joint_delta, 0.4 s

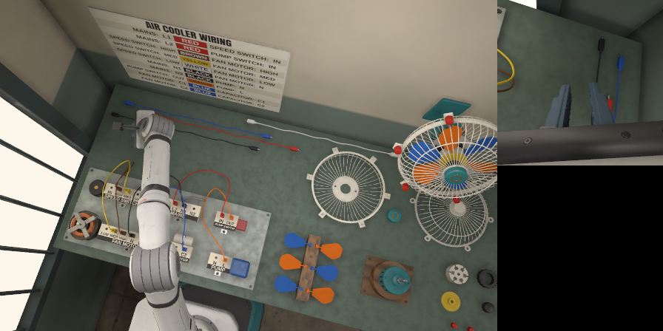R joints -20 30 82 39 50 72, 651 332 119, 18 58 -80, 92 20 34, 22. Torso joints 353. Base. Camera 313 -116 1255, 26 6 -96, 24 -97 0

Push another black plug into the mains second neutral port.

R510617380643560530500 B500500500
